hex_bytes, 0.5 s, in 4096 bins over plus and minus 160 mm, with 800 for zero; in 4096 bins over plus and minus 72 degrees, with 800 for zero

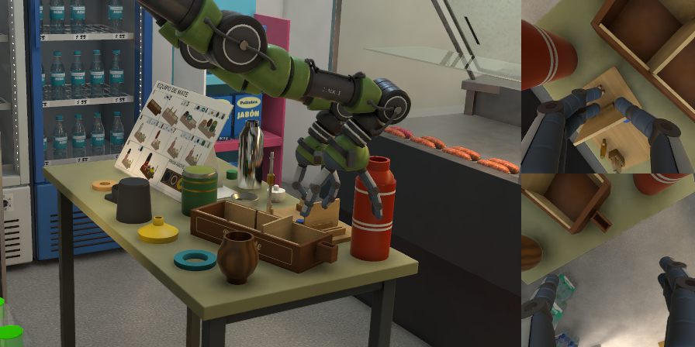R 187 506 1513, 0 100 0, 99 0 13, 126, tips 0 -75 146, 12 74 147, -12 74 147. L 158 565 1746, 10 99 -11, -99 11 9, 17, tips 0 17 145, 12 -17 147, -12 -17 147. Base. Camera 666, 1 28 96, 100 -5 0

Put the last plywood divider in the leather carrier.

80080080080080080000080080080080080080080080080079C7997C08347B35E8DE0800800800800800800800800800800800800
